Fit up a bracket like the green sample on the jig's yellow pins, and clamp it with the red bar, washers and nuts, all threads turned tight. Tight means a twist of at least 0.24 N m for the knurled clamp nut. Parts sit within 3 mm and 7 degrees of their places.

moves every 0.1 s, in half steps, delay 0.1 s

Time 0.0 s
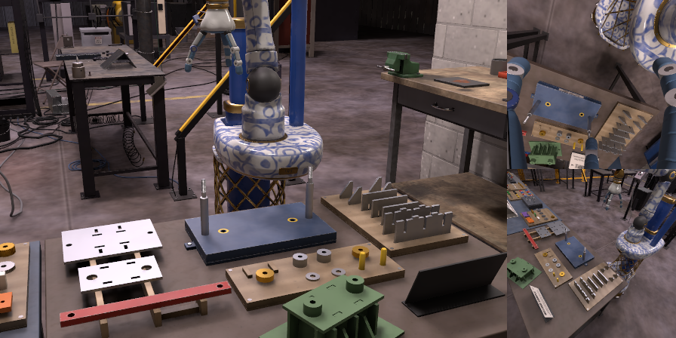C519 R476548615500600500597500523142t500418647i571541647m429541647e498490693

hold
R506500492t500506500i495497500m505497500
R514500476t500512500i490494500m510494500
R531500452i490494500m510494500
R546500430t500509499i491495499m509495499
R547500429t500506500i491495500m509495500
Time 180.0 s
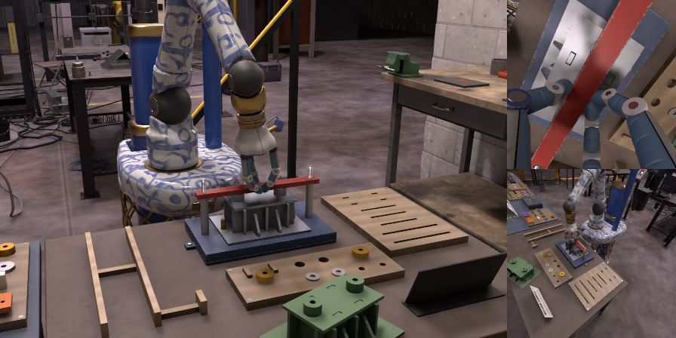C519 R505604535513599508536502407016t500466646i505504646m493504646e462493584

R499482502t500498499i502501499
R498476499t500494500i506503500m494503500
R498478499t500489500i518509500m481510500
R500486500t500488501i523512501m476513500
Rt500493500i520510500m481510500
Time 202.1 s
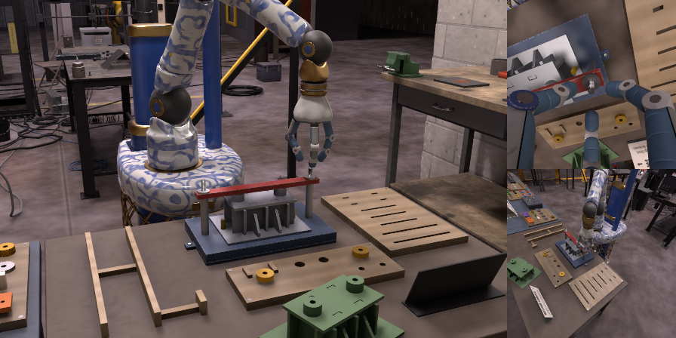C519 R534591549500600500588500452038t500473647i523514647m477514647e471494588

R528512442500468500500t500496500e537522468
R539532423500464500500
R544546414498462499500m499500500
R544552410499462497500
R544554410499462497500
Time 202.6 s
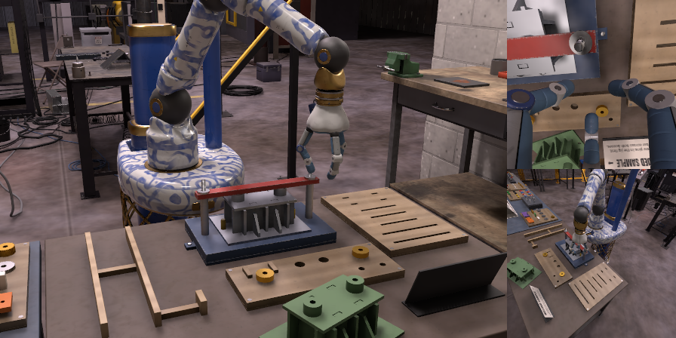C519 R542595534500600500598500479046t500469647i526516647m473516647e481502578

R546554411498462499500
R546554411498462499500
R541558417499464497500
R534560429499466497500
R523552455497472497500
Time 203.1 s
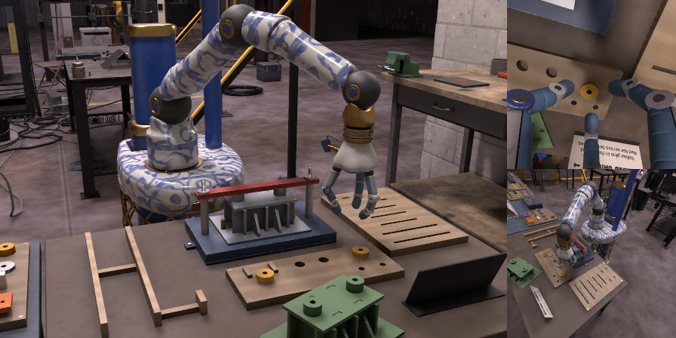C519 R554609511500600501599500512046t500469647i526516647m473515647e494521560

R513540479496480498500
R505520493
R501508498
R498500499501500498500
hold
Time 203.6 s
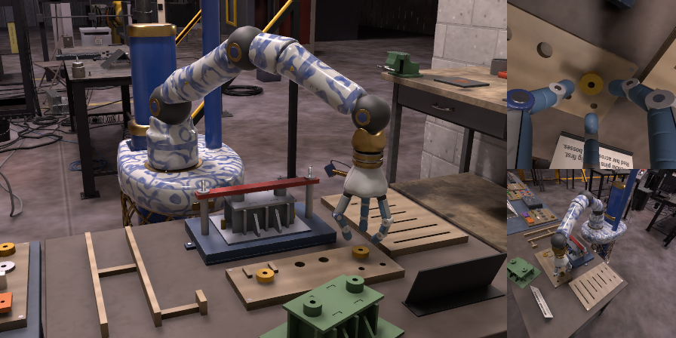C519 R557618505500600499596500527046t500469647i526516647m473515647e497530554

R500500500500500500500
R500502500
R500510500
R500520500
R500532500
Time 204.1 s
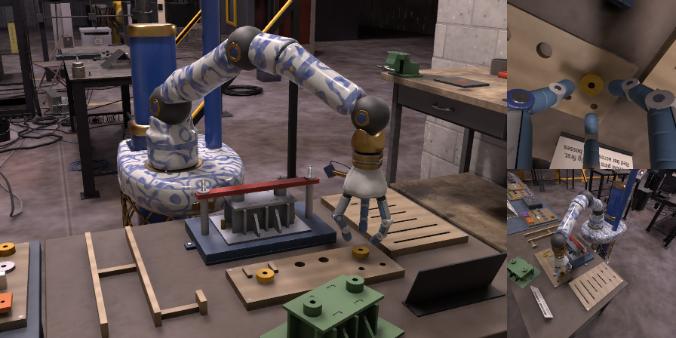C519 R557618505501600500596500527046t500469647i526516647m473515647e497531554

R500538500t500503500i497498500m502499500
R498536499t500505500i495497500m504498500
R500528500t500505500m504498500
R500514500t500505500i495497500m504498500
R500504500t500505500i495497500m504498500
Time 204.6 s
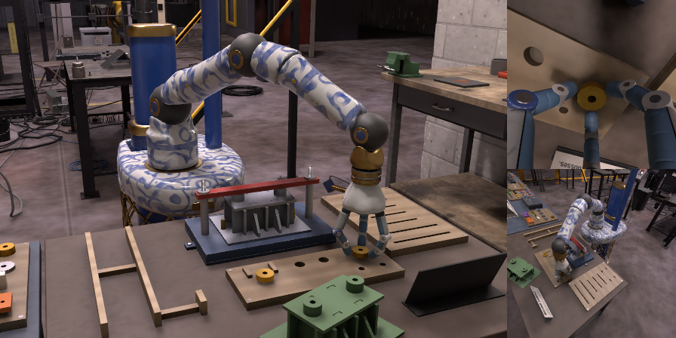C519 R557627505500600500596500527038t500473647i523514647m476514647e499534553

Rt500505500i495497500m504498500
Rt500500499i499499500m504498500
R500500500t500502499i497498499m501499500
Rt500507497i491494496m507496497
Rt500512496i485491493m512493494
Ri486492493
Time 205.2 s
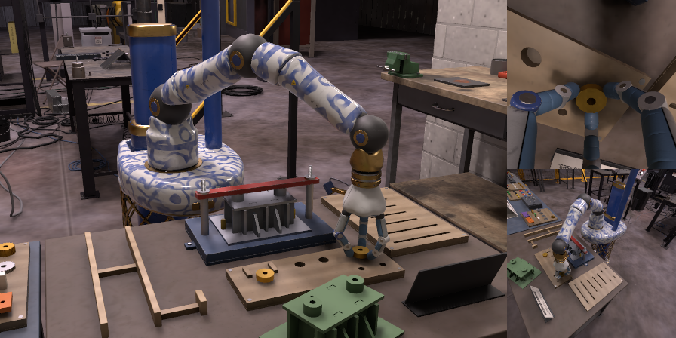C519 R557628505501600500596499527031t500476647i520512647m479512647e499534553

hold
hold
R500486500
R498470504500496500500i488492494
R491446516500488500500
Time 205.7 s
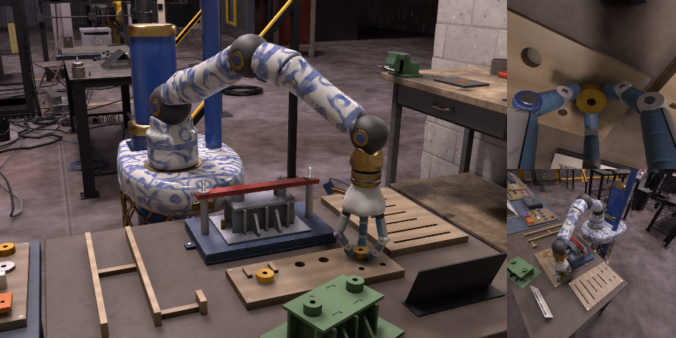C519 R557627505500600500596500527030t500477647i519512647m480512646e499534553

R482428532500482500500
R475422550500480500500t500511496i486491493m513493494
R469426565500478500500t500513495i484490492m514492493
R463434573500478500500t500514494i483489491m516491492
R459438578502478501500
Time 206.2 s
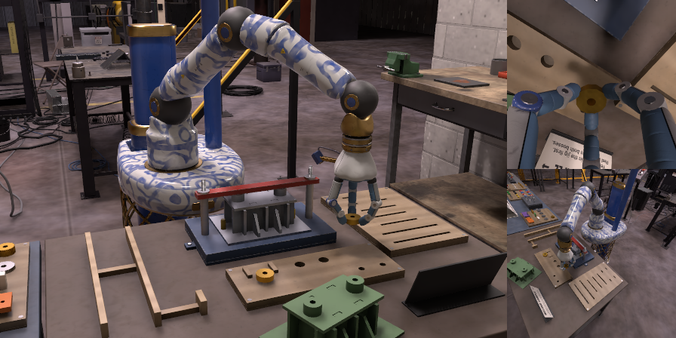C519 R552610515501600499591499541029t500477647i519512647m480511646e491518560

R459440578501478503500
R461442579501478503500
R460442581502480501500
R460444581504480502500
R461452579503476503500
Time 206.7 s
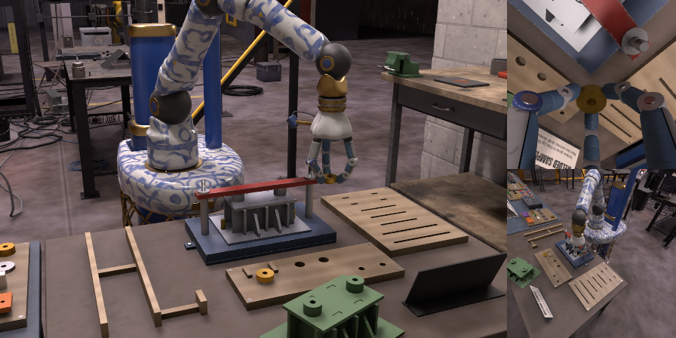C519 R542595535501600498581500558029t500478646i519512647m480512646e477501575

R463468573501476503500
R475494550502482501500
R488514523502488501500
R498516506
hold
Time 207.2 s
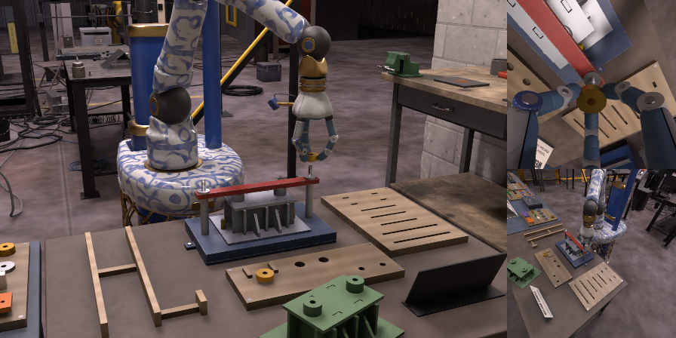C519 R534590550501600499570500571029t500478646i519512647m480512646e468494584

hold
R500500500
hold
hold
R500500500
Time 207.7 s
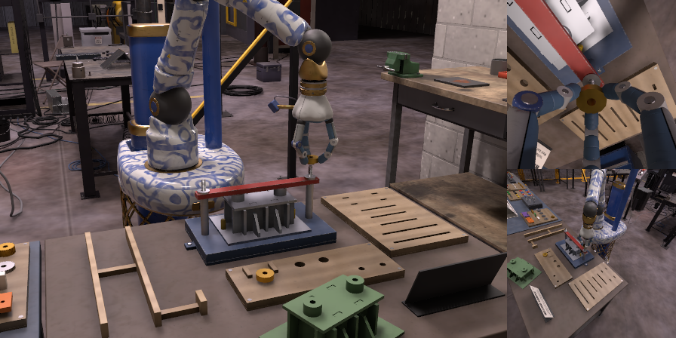C519 R534591550500600499570500572029t500478646i519512647m480512646e468494584

R500504500
R498508499
R498510499
R500510500
R500510500
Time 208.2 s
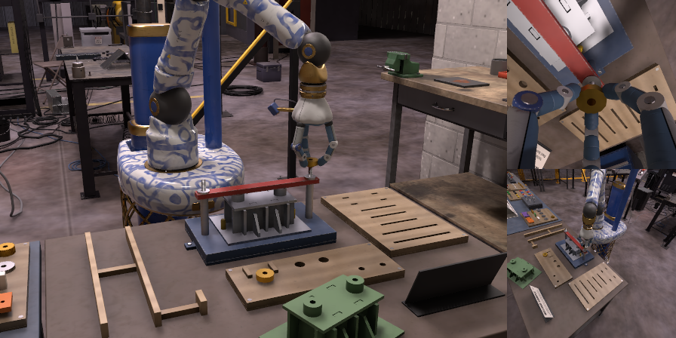C519 R534593550500600499570500572029t500478646i519512647m480512646e469495584

R500510500
R500510500
R500510500
R498510499
R498510499
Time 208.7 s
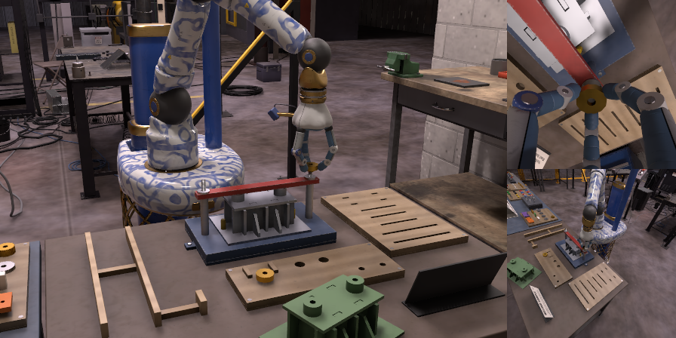C519 R534596550500600499570500572029t500478646i519512647m480512646e470495583

R500508500
R500506500
hold
R500500500
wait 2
R500500500500542500500t500512495i484489492m515492493
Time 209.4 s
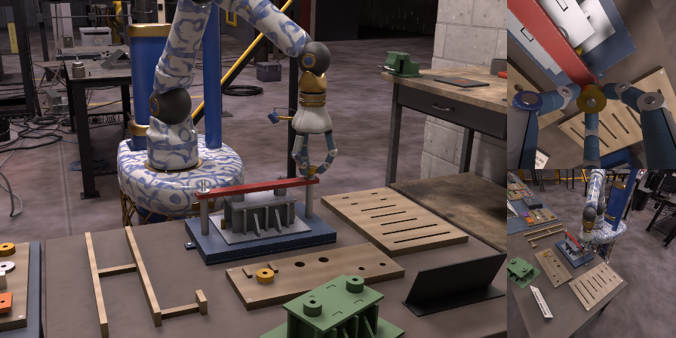C519 R534597550500600499570500572029t500478646i519512647m480512646e470496582

R500500500500586500500
R500500500500604500500t500511496i485490493m513492494
R500500500500606500500
R500500500500606500500i485491493m512492494
R498500499500606500500t500511496
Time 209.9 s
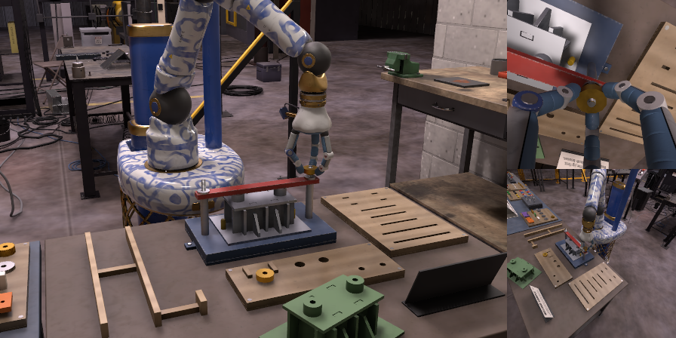C519 R534597550500600499599500512029t500477647i520511647m481512646e472495584

R498500499500606500500
R498500499500606500500
R500500500500606500500t500510496i485492493m511492495
R500500500498606499500
R498500499498604499500
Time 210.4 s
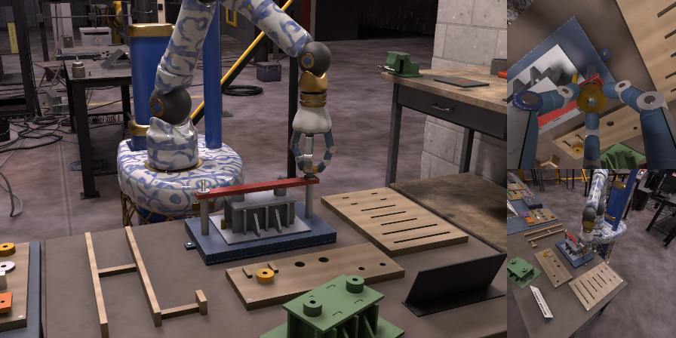C519 R534598550500600500567500425029t500477647i520511647m481512646e473495587

R498500499500604500500e510500517
R498500499500606500500
R498500499500606500500
R498500499500606500500
R498500499500606500500m510492495
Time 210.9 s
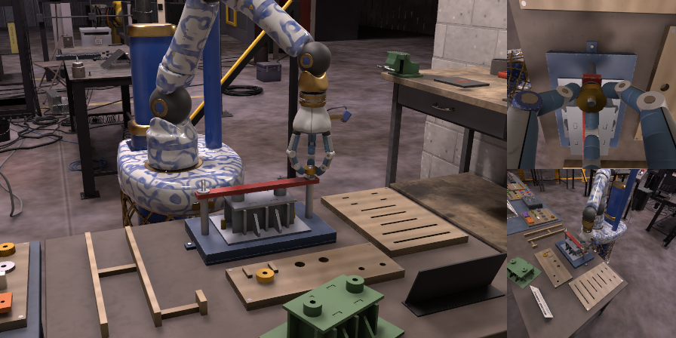C519 R534598550501600500478500403029t500477647i520511647m481512646e475495590

R498500499500606500500
R500500500500606500500
R500500500500606500500
R498500499499606502500t500508497i489495495m508494496
R498500499499606502500t500503499i496498499m503498499
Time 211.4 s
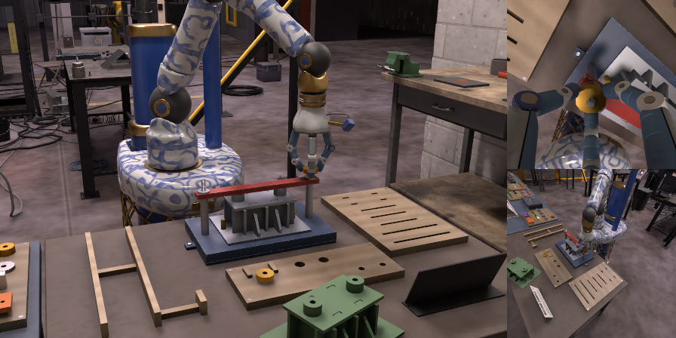C519 R534598550501600500407501463029t500477647i519511647m480511646e477496593

R500500500500598500500t500499500i501500500m500501500
R500500500500564500500t500499500i502500500m499501500
Rt500498500i502501500m499501500
Rt500498500i502502500m498500500
Rt500495500i505503500m496502500
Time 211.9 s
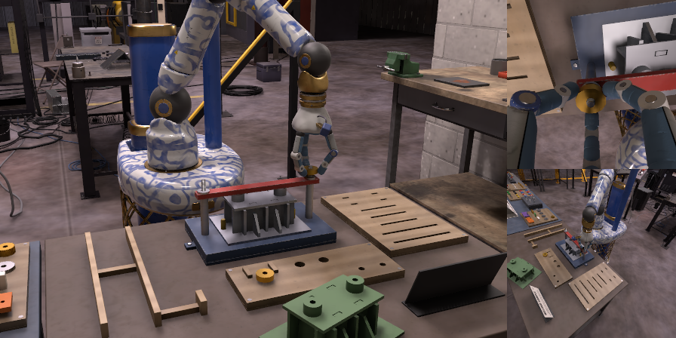C519 R534598550500600500404500528034t500475647i522511647m479513647e479496595

Rt500497500i504503500m496502500
Rm498501500
R500500500498472499500
R500500500500426500500i500500499
R498500499500396500500
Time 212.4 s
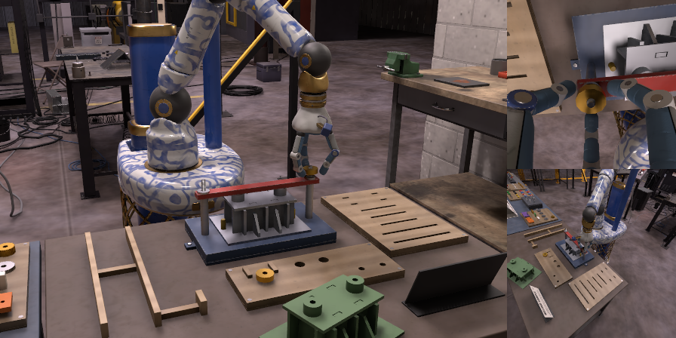C519 R534598550500600500402500521042t500471647i526515647m475514647e478496595

R500500500500386500500
R499500502500386500500
R499498502500386500500
R500498500502386501500
R500500500502384501500
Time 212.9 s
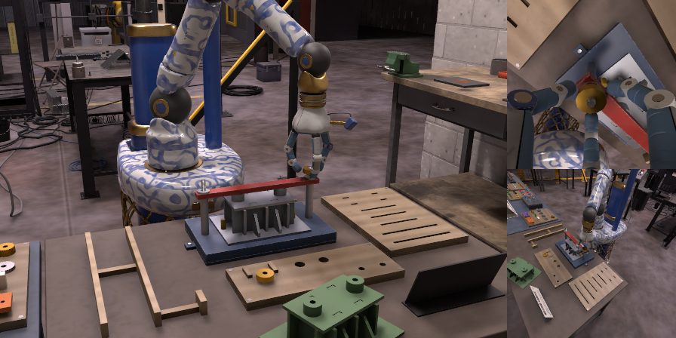C519 R534598550500600499429500429042t500471647i525514646m475514647e476495591

R500500500500384500500
R500500500500386500500
R500500500500386500500
R500500500500386500500
R498498499500386500500
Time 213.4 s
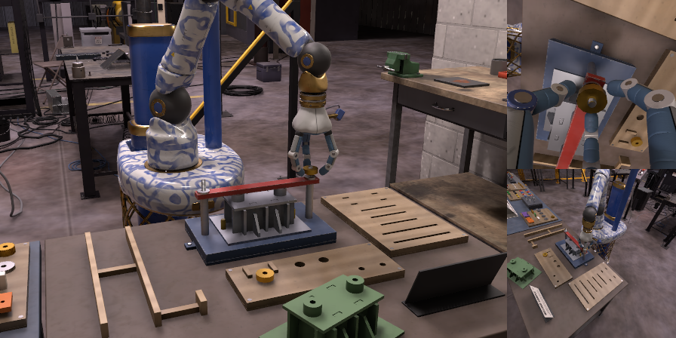C519 R534598550500600499525499403042t500471647i525514646m475514647e474495588

R499498502502386501500
R500500500502386501500
R500500500500386500500
R500500500500386500500
R500500500500386500500e498500495
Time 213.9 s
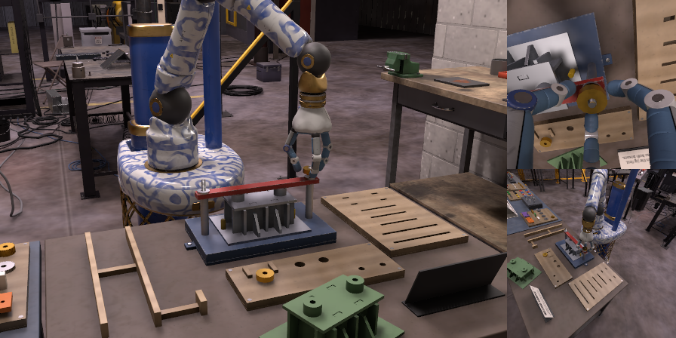C519 R534598550501600499596499473042t500471647i525514646m475514647e472495585

R500500500500384500500
R499500502500384500500
R499500502500386500500
R500500500500386500500
R500498500500386500500
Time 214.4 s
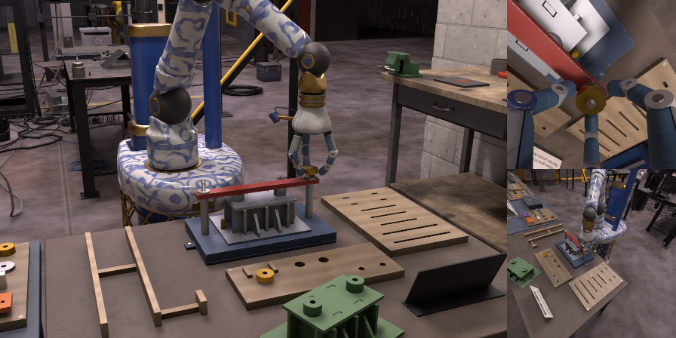C519 R534598550501600500572500569042t500471647i525514646m475514647e471495583

R500498500500386500500
R500500500500386500500
R500500500500384500500t500502499
R499500502500384500500t500506499i496498500m504498500
R499500502500386500500t500506500
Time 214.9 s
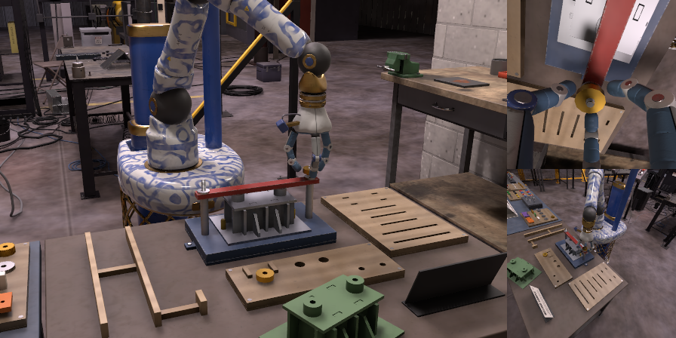C519 R534598550500600500476500597042t500471647i525514646m475514647e469496579

R500500500501416498500i496498500m505498500
R500500500501460498500t500499500i496498500m505497500
Ri496498500m504497500
Ri496498500m500499500
Rt500505499i497499499m503498499
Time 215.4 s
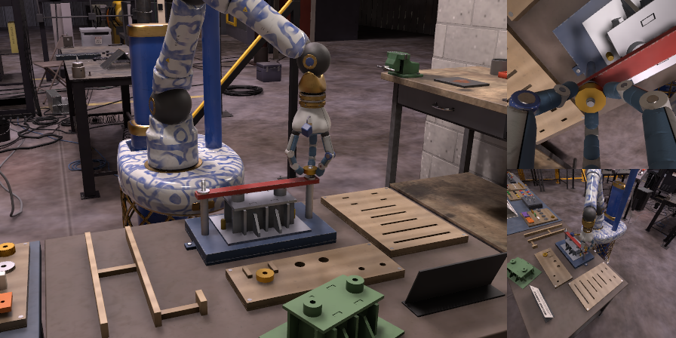C519 R534598550501600500426501567033t500473647i521512647m480511647e467496576

R500500500500528500500t500509497i493496496m508496496
R500500500500574500500i494497497
R500500500500604500500i492496497m509495496
R500498500500614500500t500508497i491496496m509494495
R498498499499614502500t500509497i489495496m510493495
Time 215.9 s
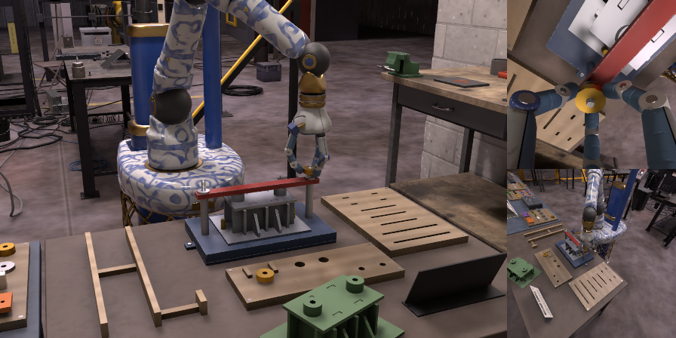C519 R534598550501600500462501592030t500475646i520511646m481511646e468496578

R498500499502616501500t500510497i488494495m512492495
R498500499500616500500m513492494
R497498501500616500500
R497498501500614500500t500510496
R497500501502614501500m513492494
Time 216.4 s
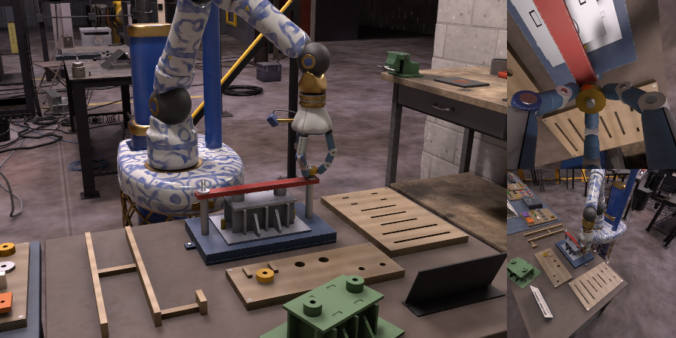C519 R534598550501600499561500579030t500476647i519512646m481512647e470495582

R497500501502614501500
R497498501500614500500
R497498501500614500500
R497500501500616500500
R497500501500616500500
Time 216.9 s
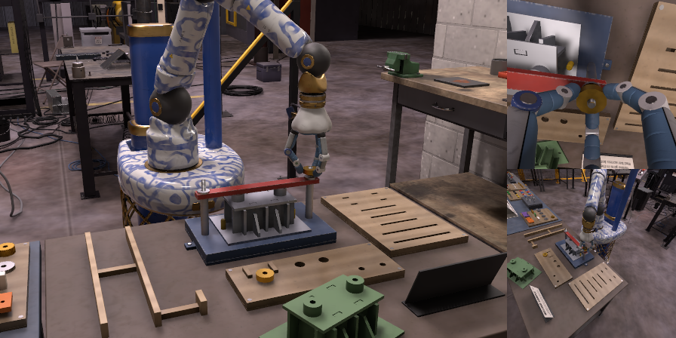C519 R534598550501600499599499488030t500477646i519512646m481512647e472495585

R499498502500614500500
R499498502502614501500
R500500500502614501500t500508497i487493494
R498500499500616500500
R497498501500616500500
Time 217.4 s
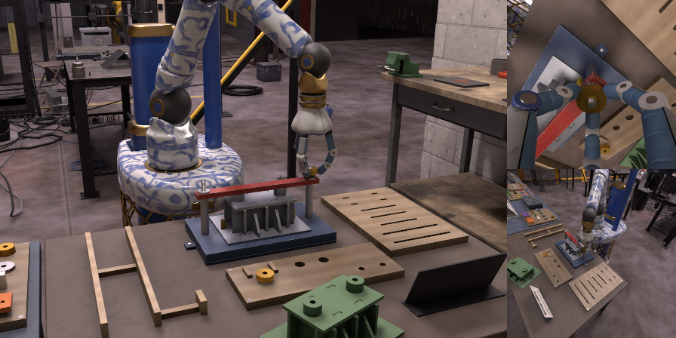C519 R534598550500600500540500408030t500477646i520512646m481512647e474495587

R499498502500614500500
R500500500500614500500i488495494m512491493e512502518
R500498500500614500500
R500498500500616500500t500509496i487495494
R500498500498614499500
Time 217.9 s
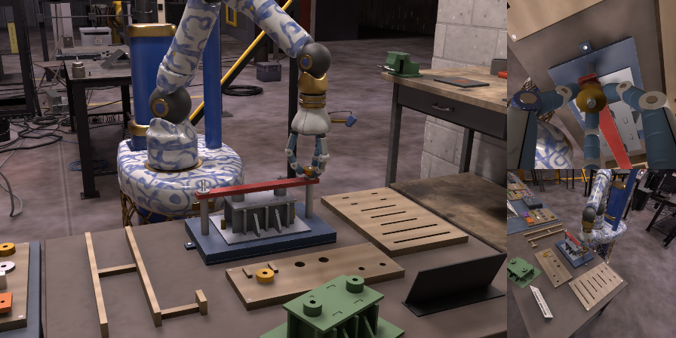C519 R534598550500600500441500419030t500477646i520512646m481512646e476496591

R500498500498614499500i488495495m512492494
R500498500500614500500t500504499i494497498m506496498
R500498500500614500500t500500501i501500500m500501500
R501498498500586500500t500499500m499501500
R501498498500542500500t500498500i502501500m499501500
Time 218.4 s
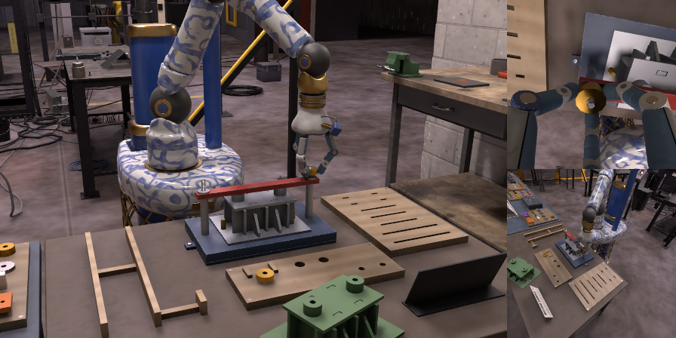C519 R534598550501600500400501510031t500476647i520512646m480512647e478496594

R498500499t500498499m498500499
Rt500497500i503502500m498500500
Rt500497500i502502500m497500500
R500500500500494500500t500498500m497501500
R500500500500458500500i501501500
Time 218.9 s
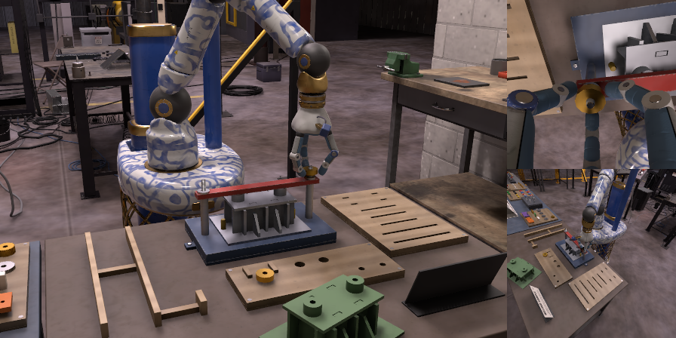C519 R534598550501600500404501528038t500472647i523514646m478514647e479496595

R500500500500416500500i501500500
R500500500500392500500m499500500
R500500500500386500500i501500500
R500498500500384500500
R500498500500384500500
